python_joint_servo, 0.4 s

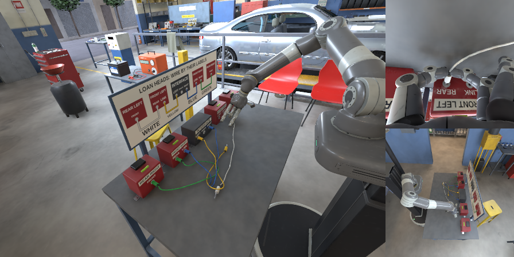R joints 75 67 52 100 -79 35 -89, 603 -313 37, 36 6 -93, -2 100 5, 4, tips 0 -16 157, 30 113 166, 0 11 160, -30 113 166. Torso joints 866. Base. Camera 286 685 679, 44 -69 -58, -87 -49 -8
arm.servo_j([1.312, 1.175, 0.914, 1.749, -1.374, 0.606, -1.555])
arm.gripper.move(0.004)
arm.move_thumb(0.000, -0.016, 0.157)
arm.move_index(0.030, 0.113, 0.166)
arm.move_middle(0.000, 0.011, 0.160)
arm.move_ring(-0.030, 0.113, 0.166)
torso.move(0.866)
base.move(0.000, 0.000, 0.000)

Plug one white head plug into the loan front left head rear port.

arm.servo_j([1.293, 1.191, 0.923, 1.712, -1.365, 0.629, -1.581])
arm.gripper.move(0.000)
arm.move_thumb(0.000, -0.010, 0.155)
arm.move_index(0.030, 0.101, 0.174)
arm.move_middle(0.000, 0.003, 0.155)
arm.move_ring(-0.030, 0.101, 0.174)
